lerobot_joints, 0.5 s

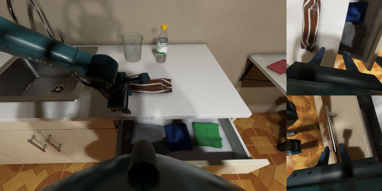R joints -57 28 -2 125 -126 22 -114, 205 -195 805, 60 46 -65, 74 0 68, 32. L joints 114 26 -124 122 -106 51 8, 420 56 1020, 33 -17 -93, -94 1 -34, 60. Torso joints 477. Base. Head 0 48. Camera 108 0 1403, 67 0 -74, 0 -100 0
{"right_j1.pos": -57.2, "right_j2.pos": 28.1, "right_j3.pos": -2.5, "right_j4.pos": 124.6, "right_j5.pos": -125.5, "right_j6.pos": 21.7, "right_j7.pos": -114.0, "right_grip.pos": 29, "left_j1.pos": 114.2, "left_j2.pos": 26.4, "left_j3.pos": -123.7, "left_j4.pos": 121.7, "left_j5.pos": -106.1, "left_j6.pos": 51.5, "left_j7.pos": 8.3, "left_grip.pos": 54, "t1.pos": 476.8, "forward.pos": 0.0, "left.pos": 0.0, "turn_left.pos": 0.0, "pan.pos": 0.1, "tilt.pos": 48.0}

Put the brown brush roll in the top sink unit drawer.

{"right_j1.pos": -66.0, "right_j2.pos": 30.7, "right_j3.pos": 8.0, "right_j4.pos": 130.7, "right_j5.pos": -112.9, "right_j6.pos": 25.2, "right_j7.pos": -120.0, "right_grip.pos": 29, "left_j1.pos": 114.1, "left_j2.pos": 26.7, "left_j3.pos": -123.8, "left_j4.pos": 121.4, "left_j5.pos": -105.7, "left_j6.pos": 51.3, "left_j7.pos": 7.5, "left_grip.pos": 54, "t1.pos": 477.3, "forward.pos": 0.2, "left.pos": 0.1, "turn_left.pos": 0.0, "pan.pos": 0.1, "tilt.pos": 47.9}
